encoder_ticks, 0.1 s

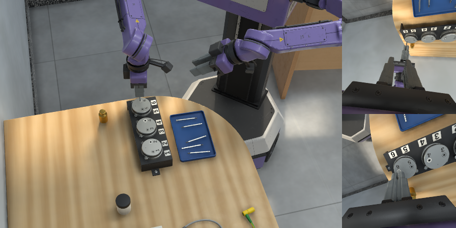R joints 120 20 48 77 102 83 -103, 583 -133 107, 0 0 -100, 87 49 0, 4. L joints 121 47 65 111 -37 -41 -19, 502 19 224, 20 -74 -64, 97 26 0, 25. Torso joints 675. Camera 1433 406 1323, -54 -27 -80, -47 88 2
3409,2271,2598,2923,3211,2997,872,4,3430,2586,2793,3313,1622,1576,1836,25,675

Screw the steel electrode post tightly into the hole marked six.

3421,2261,2578,2922,3237,2986,1243,0,3430,2586,2794,3313,1623,1575,1835,25,674
